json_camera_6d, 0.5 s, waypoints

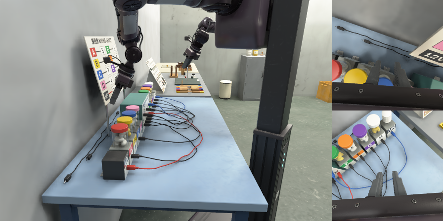R 120 -279 1411, -41 70 59, 63 -25 74, 20. L -223 -44 942, -44 88 20, -20 -31 93, 28. Base. Camera 462, 0 -95 -31
{"right": {"position": [0.120, -0.279, 1.411], "rotation": [-0.659, -0.671, 0.339, 0.630, -0.247, 0.737], "gripper": 0.020}, "left": {"position": [-0.223, -0.044, 0.942], "rotation": [-0.876, -0.370, -0.309, -0.198, -0.308, 0.930], "gripper": 0.028}, "base": [0.000, 0.000, 0.000]}

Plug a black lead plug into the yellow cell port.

{"right": {"position": [0.119, -0.279, 1.411], "rotation": [-0.659, -0.671, 0.339, 0.630, -0.247, 0.737], "gripper": 0.020}, "left": {"position": [-0.281, 0.037, 0.875], "rotation": [-0.641, -0.187, -0.744, -0.712, -0.218, 0.668], "gripper": 0.028}, "base": [0.000, 0.000, 0.000]}
